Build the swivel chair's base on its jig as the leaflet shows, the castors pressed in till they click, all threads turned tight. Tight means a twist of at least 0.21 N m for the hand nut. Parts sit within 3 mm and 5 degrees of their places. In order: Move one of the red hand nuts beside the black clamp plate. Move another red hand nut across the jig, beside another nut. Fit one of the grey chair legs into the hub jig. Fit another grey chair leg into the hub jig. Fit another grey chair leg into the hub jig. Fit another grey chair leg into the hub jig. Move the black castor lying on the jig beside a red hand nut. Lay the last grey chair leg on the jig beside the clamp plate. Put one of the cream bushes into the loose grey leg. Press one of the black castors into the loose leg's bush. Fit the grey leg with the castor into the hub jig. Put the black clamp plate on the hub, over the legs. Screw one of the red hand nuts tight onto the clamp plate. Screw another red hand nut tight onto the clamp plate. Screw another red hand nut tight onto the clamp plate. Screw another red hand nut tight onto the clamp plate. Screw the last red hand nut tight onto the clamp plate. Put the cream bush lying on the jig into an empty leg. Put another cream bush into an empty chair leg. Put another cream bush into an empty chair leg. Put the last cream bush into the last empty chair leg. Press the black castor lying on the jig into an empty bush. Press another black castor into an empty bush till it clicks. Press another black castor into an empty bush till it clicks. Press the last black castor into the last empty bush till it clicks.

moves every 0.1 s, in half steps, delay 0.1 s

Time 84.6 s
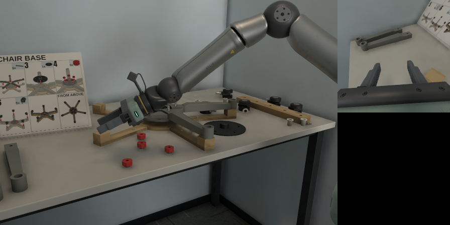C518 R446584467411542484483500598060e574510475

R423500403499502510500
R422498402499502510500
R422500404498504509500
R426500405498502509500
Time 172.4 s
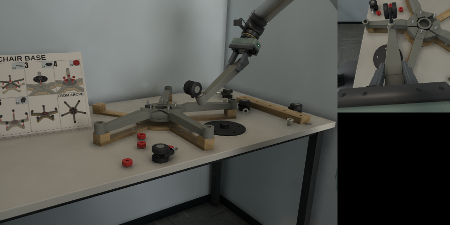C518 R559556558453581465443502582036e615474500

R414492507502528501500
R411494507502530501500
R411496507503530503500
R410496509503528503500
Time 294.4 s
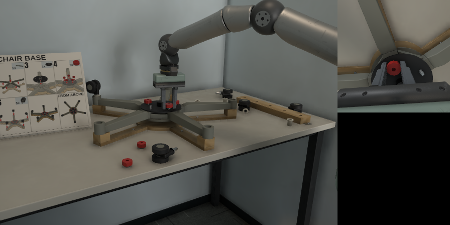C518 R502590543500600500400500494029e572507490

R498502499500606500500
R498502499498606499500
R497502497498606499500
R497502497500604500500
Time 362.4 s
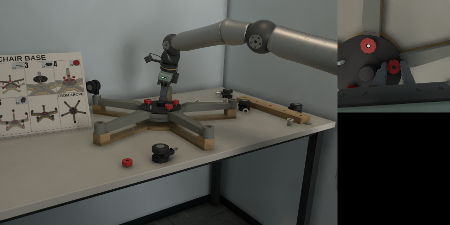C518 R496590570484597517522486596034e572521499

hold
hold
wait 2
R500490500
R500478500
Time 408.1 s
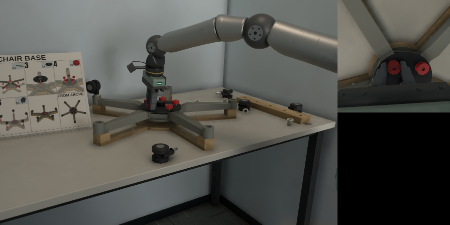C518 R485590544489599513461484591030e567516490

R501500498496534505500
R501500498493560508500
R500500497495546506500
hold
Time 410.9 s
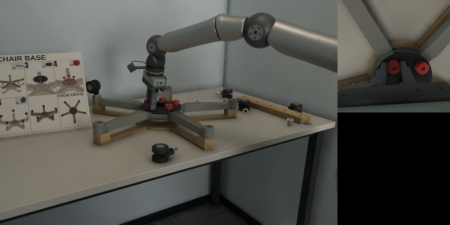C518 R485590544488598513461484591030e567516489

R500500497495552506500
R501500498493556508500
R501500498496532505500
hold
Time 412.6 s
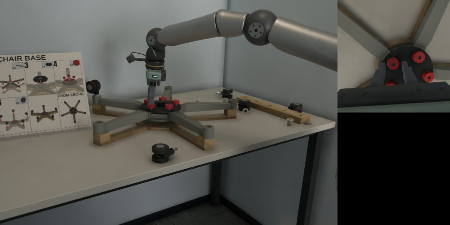C518 R486581544487598513492486599036e569510488

R536484547500504521500e552432522
R554500563500506530500e569426537
R566510577501506535500e580436549
R567514581501506538500e589454562
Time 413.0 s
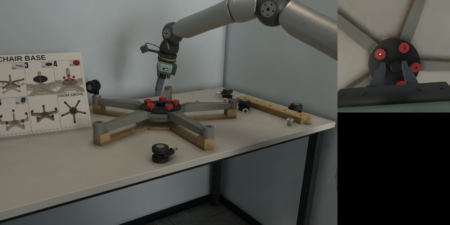C518 R495579556470594514498485599036e583495496

R569514585500506540500e597474575
R571512586498506541500
R570512583498504541500
R569514582497504540500
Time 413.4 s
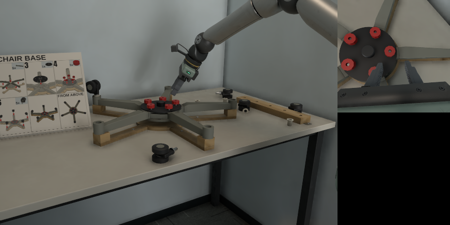C518 R510582575444581516507486599049e606493514

R570512583497504540500
R572510585496504541500
R573510586496504541500
R573510586497504543500e623618560
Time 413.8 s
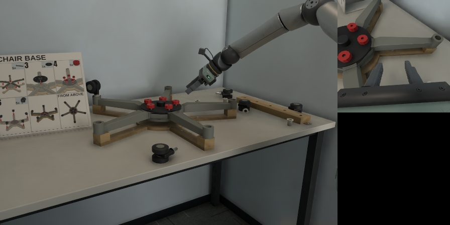C518 R526584593423561516514491599049e634509531

R569508582496502541500e602622542
R566508574495502536500
R549508554497500527500
R533506535498500520500
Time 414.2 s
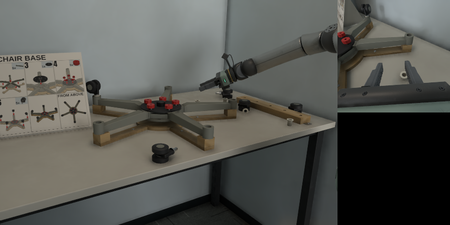C518 R541586610409538517517498598049e650531537

R515504516
hold
R497500500
hold
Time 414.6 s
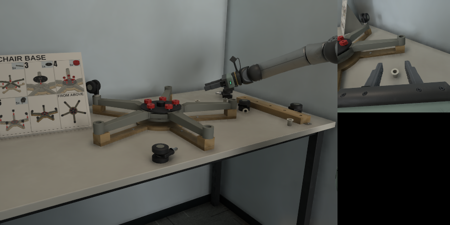C518 R544587613407533516517500599049e651535538

R497504500
R480526501
R465550504
R461558505
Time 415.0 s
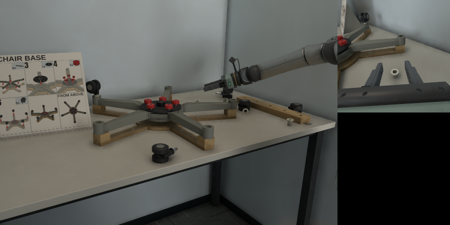C518 R541591613407533516517500599049e647539538

R469552505
R479542503
R487532502
R495516503
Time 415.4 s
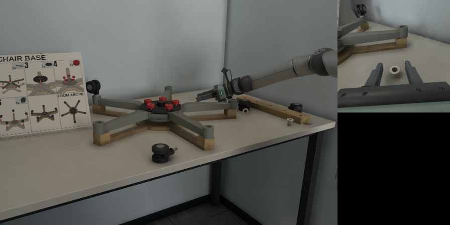C518 R535601614407533516517500599049e640548538

hold
hold
R500500500500500500460
R500500500500500500460
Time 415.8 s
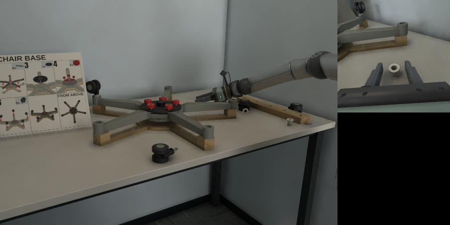C518 R534602614407533516517500599049e639548538

R500500500500500500460
R500500500500500500490
R500500500500500500490
R500500500500500500490
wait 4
R500492500
R497480500
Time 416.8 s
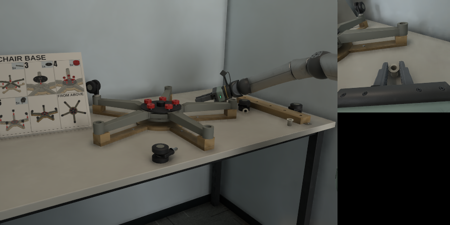C518 R534602614407533516517500599024e639548538

R488466505500508497500
R474456512497516495500
R452450524497528492500
R433452534498540490500
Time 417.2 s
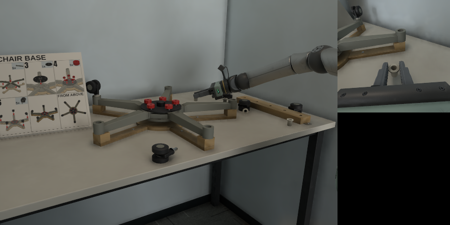C518 R530594617410535524526501597024e636539538

R417452539498552493500
R413452544500558497500
R418456542504554501500
R427462537507548504500
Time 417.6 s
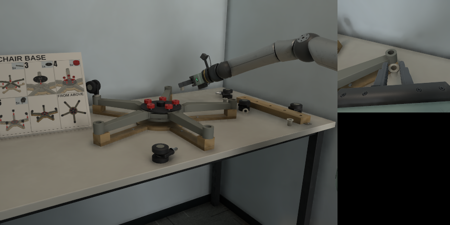C518 R512584625426539555560500580024e613532532

R446480527508536507500
R464498516508524507500
R484510512505514504500
R492514503
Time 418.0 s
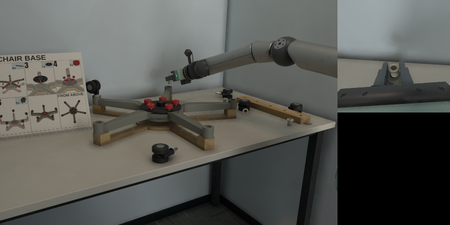C518 R502581630440533573577500564024e599538526

hold
R500504500
hold
hold
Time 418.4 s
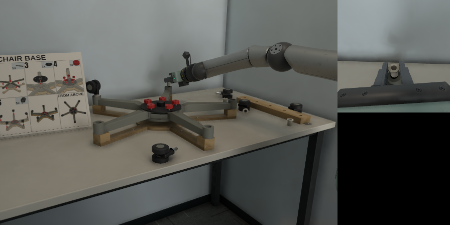C518 R501582631440533573577499563024e598540525

hold
R499500502
R499504502
R497506500
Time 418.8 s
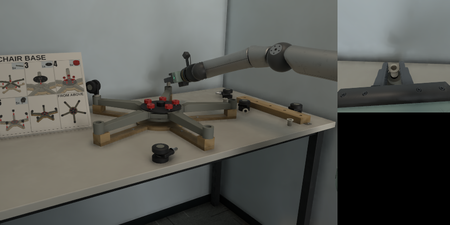C518 R501583631440533573577500563024e597540525

R499510502
R499514502
R500518500
R500516500
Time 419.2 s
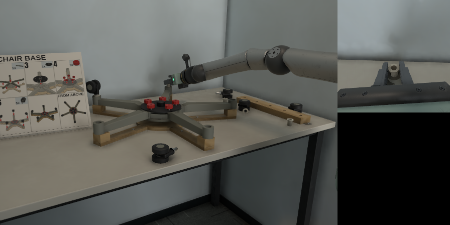C518 R501585631440533573577499563024e597543525

R500514500
R500510500
R500504500
R500504500
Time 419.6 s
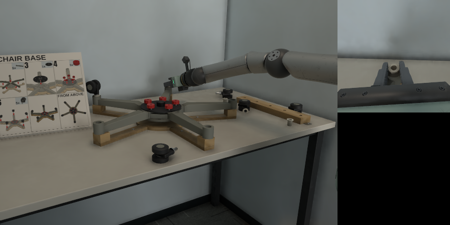C518 R501587631440532573577500563024e596545525

hold
hold
R500504500498500499521
hold
hold
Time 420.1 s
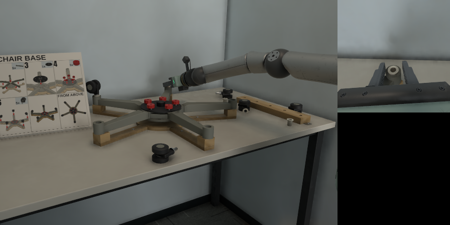C518 R501588631440533573577500563045e596545524

hold
hold
hold
R500488500
R503478500
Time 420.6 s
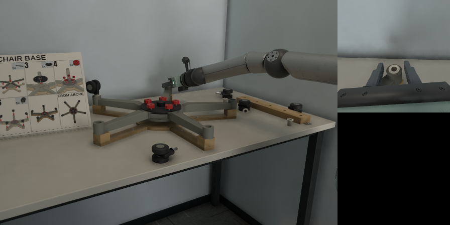C518 R501588631440533573577500563045e596544524

R513470498497498497500
R524470497495496493504
R537478495494494489500
R546494493490494484500
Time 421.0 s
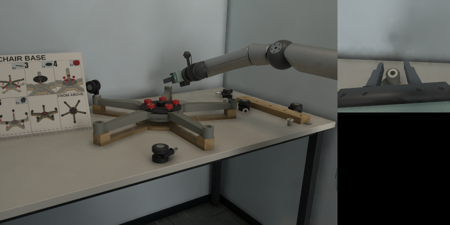C518 R505581630440537571576498565049e600532526

R552500492489492482500
R559498493489492482500
R580502494486490477500
R596504488483484471500
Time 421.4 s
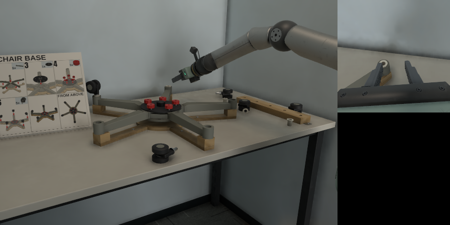C518 R515581629441548565572495569049e597520521

R613504487478480467500
R622506485475476465500
R625506482474474466500
R625506482472472468500
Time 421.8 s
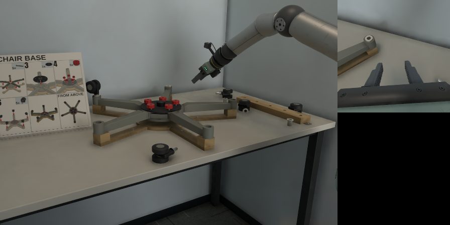C518 R539581627447570548559490580049e600509519

R621504484473472471500
R611504483474474475500
R584504486480478480500
R552504492486484488500
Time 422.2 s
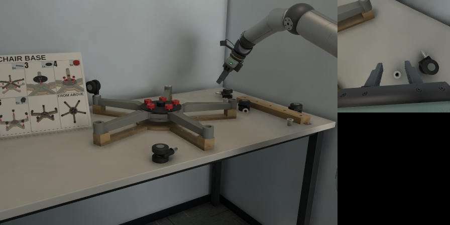C518 R568582623458588521539497592049e611510525

R522504496
hold
R498500499
hold
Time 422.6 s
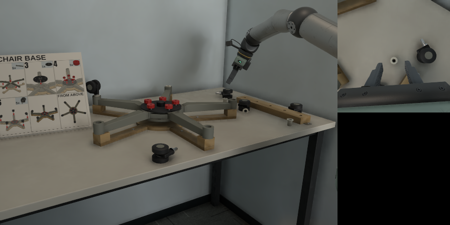C518 R573582622460590515534500594049e613511526

hold
hold
R497500500
hold
hold
